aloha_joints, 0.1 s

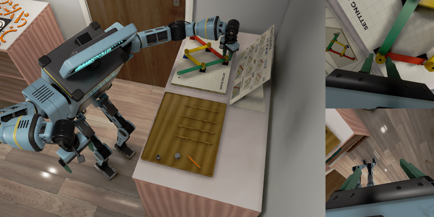R joints 19 124 31 118 126 -86 40, 394 -338 236, 0 0 -100, 0 -100 0, 110. L joints 106 67 -55 49 -109 101 -129, 496 690 77, 0 0 -100, -96 29 0, 36. Torso joints 344. Base. Camera 994 -493 1239, -39 45 -80, 78 62 -4
[1.857, 1.172, -0.962, 0.850, -1.894, 1.769, -2.255, 0.32, 0.332, 2.172, 0.532, 2.064, 2.206, -1.506, 0.701, 1.00, 0.344, 0.000, 0.000, 0.000]

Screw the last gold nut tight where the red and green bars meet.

[1.844, 1.169, -0.936, 0.851, -1.910, 1.777, -1.800, 0.32, 0.332, 2.172, 0.533, 2.063, 2.206, -1.506, 0.701, 1.00, 0.344, 0.000, 0.000, 0.000]
